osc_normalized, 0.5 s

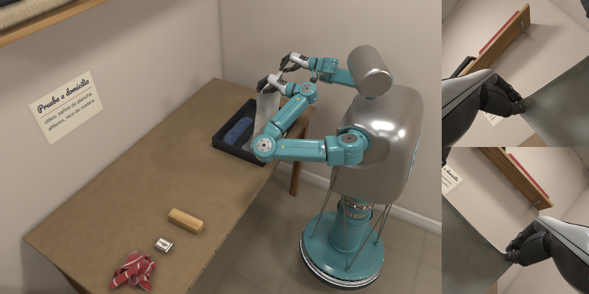R 507 -109 1205, 72 0 -69, 69 0 72, 0, tips 15 37 125, 22 49 125, 4 49 126. L 508 101 1205, 72 0 -69, -69 0 -72, 0, tips 16 -39 126, 22 -52 126, 4 -51 126. Base. Camera -46 1203 2006, 43 -60 -68, -84 -54 -6

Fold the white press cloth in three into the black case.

[-0.017, -0.011, -0.193, 0.005, 0.190, 0.007, 1.00, 0.000, 0.000, 0.000, 0.000, 0.000, 0.000, 0.000, 0.000, 0.000, -0.012, -0.017, -0.189, 0.006, 0.193, -0.004, 1.00, 0.000, 0.000, 0.000, 0.000, 0.000, 0.000, 0.000, 0.000, 0.000, 0.000, 0.000, 0.000]
